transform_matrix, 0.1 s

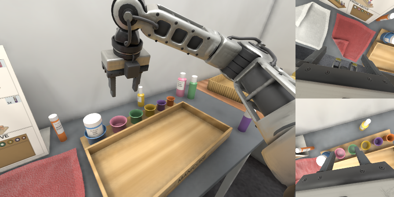R 462 -167 144, 31 2 -95, 1 -100 -1, 60. L 327 164 200, 0 0 -100, 16 -99 0, 110. Base. Head -31 31. Camera 118 -46 325, 74 -44 -51, -51 -86 0
right matrix: 0.949 0.008 0.315 0.462 0.003 -1.000 0.016 -0.167 0.315 -0.014 -0.949 0.144; gripper: 0.060
left matrix: 0.987 0.161 0.003 0.327 0.161 -0.987 -0.003 0.164 0.003 0.003 -1.000 0.200; gripper: 0.110
base: 0.000 0.000 0.000
head: -0.534 0.539

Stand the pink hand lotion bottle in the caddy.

right matrix: 0.956 -0.036 0.292 0.472 -0.036 -0.999 -0.003 -0.218 0.292 -0.008 -0.956 0.144
